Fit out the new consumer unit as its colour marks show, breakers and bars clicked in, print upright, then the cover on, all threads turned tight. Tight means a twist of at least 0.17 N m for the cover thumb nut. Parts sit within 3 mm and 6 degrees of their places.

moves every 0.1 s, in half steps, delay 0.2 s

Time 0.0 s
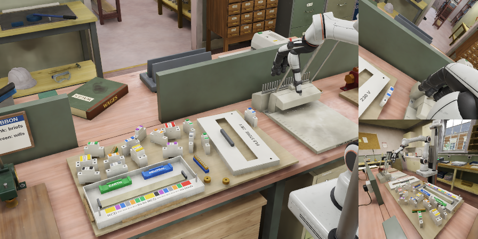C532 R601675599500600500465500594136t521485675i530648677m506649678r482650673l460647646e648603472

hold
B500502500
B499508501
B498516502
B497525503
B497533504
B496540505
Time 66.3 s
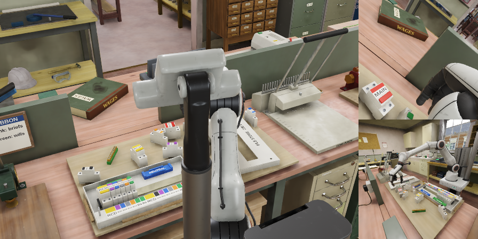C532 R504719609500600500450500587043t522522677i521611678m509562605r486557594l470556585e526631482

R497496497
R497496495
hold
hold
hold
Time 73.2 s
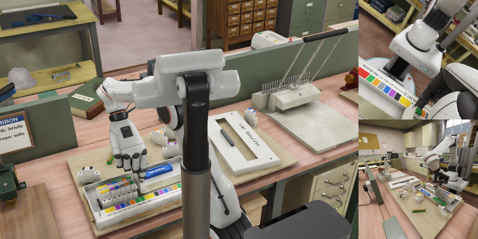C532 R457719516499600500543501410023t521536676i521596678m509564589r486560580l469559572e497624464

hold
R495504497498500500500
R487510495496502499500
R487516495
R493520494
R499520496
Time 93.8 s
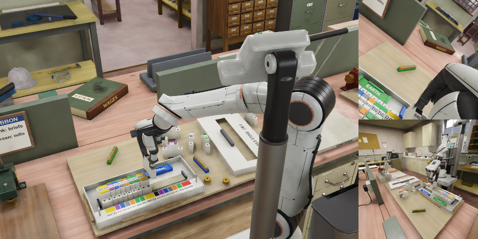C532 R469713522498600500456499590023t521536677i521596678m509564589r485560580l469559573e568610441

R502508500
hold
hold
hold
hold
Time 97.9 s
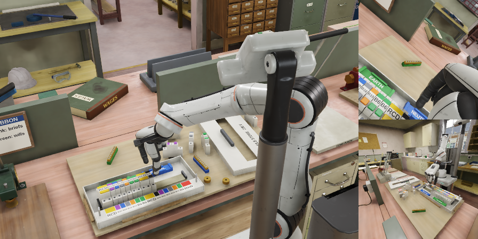C532 R469717526500600500444500583039t520525677i521608678m509563595r486559584l469556576e565610443

R519496539502476500500m500499506r500500503l501500502
R519496539500474500500i501500500m500499503r500500503l501500502
R520500541500472500500r500500503l500500503
R520498543502472502500r500500502
R520498543500472502500r500499502l500500502
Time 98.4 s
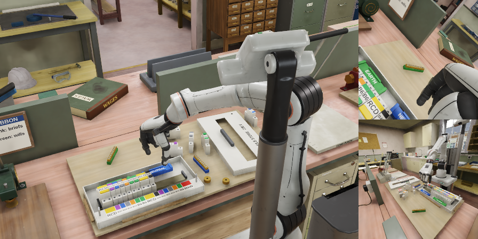C532 R473716537500600500425500566043t521522677i521610678m509562605r486558592l470556582e561610447

R521498547500468500500l501500501
R524500554502464500500
R528500563502458502500
R531502570500454502500
R532506574500452500500
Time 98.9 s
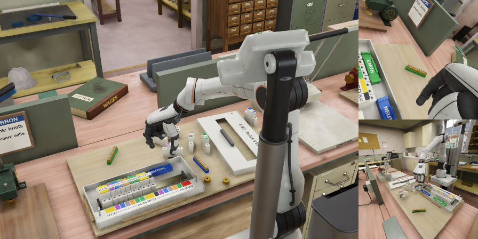C532 R478716548500600500410500544043t521522677i522610678m509561605r486557594l470556584e556611456

R531508568500456500500
R526512552500466500500
R517514534500478500500
R507508516500488500500
hold
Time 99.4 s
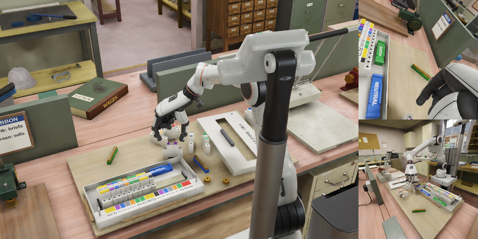C532 R486718567499600500400499503043t521522677i522610678m509561605r486557594l470556584e551619481

hold
hold
hold
hold
R503498496
hold
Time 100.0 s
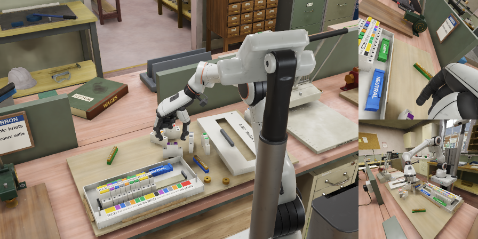C532 R486719569499600500400499500043t521522677i522610678m509561605r486557594l470556584e551619482

hold
R500502498t500502500
R500514500500500498500t500506500i500496500
R500528500t500506500
R500534500t500506500i500495500
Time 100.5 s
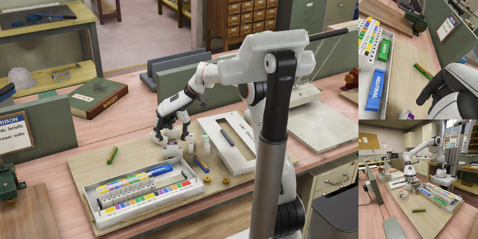C532 R486720569499600500400499500041t522524677i522610678m509561605r486557594l470556584e550619482

R500530498t500505500i500496500
R500518498t500505500i500496500
R500508498t500505500i500496500
Rt500505500i500496500
R502500498t500505500i500496500
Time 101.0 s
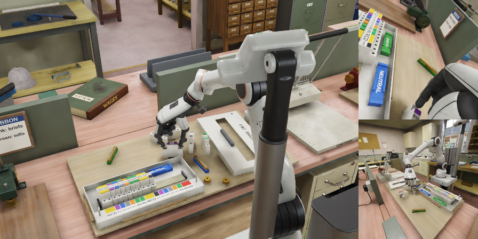C532 R486727569500600500400500500029t521532677i522603678m509561605r486557594l470556584e549621485

Rt500505500i500496500
Rt500505500i500496500
Rt500502499i500498499
Rt500507498i500493498m500500498r500501497l500500498
R502494498500502500500t501512496i501487497m500500495r500500496l501500496
R501472496t501515496i501486497r500500496
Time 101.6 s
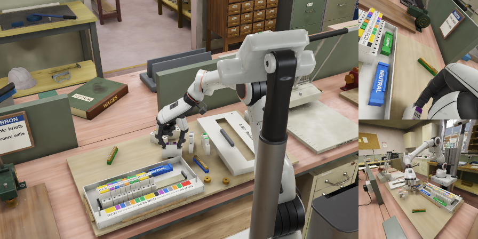C532 R486727569500600500400500500022t521537677i522599678m509561605r486557594l470556584e549621485

R499444494500504500500t501514497m500500495r500500496l501501496
R494420478500514500500m500500495r500500496l501501496
R490412459500528500500t501513497r500500496
R484426439500540500500m500500496r500501496l500501497
R482450431500546498500m500500496r500501496l500501497
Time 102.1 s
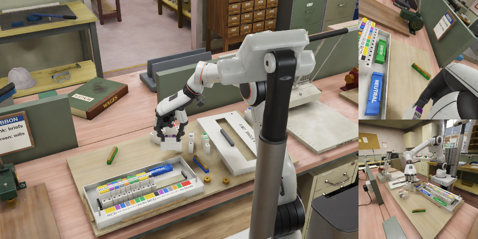C532 R485715566500600500400500508021t521538676i521599677m509562597r486557587l470557578e551618479

R482472431500548498500
R483482435502546500500m500501496r499501496l500501497
R484492439500542500500
R485496444500538500500
R488500449500534500500m500502498r500502498l500501499
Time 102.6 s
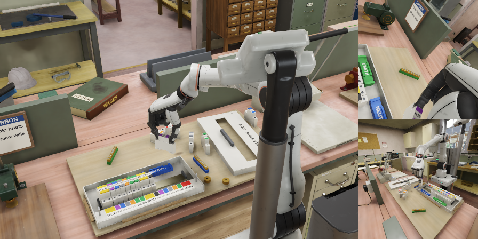C532 R480705546500600500415500553021t522538676i521599677m509562591r486558581l469558573e560610448

R487502452500532500500
R489506457500532500500
R489510457500530500500t500513497r499502499
R489512455500530500500
R489518457498530500500
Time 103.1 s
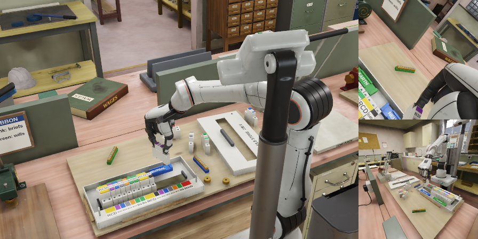C532 R477706535500600501433500574022t521538676i521599677m509564589r486560580l469559572e566610440

R488530459500530500500
R491542463500528500500
R495548474500518500500
R499542487500508500500
R499524496
